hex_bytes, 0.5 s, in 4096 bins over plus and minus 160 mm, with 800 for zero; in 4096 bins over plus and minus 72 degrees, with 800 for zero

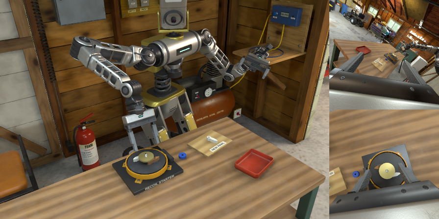R -90 622 862, 23 89 -40, -87 0 -49, 76. L 389 509 1264, -45 7 -89, -85 -32 41, 110. Base. Camera 745, -2 49 87, 100 4 0

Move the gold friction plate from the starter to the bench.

7C382786E7F181381C4E1800800800800800800000800800800
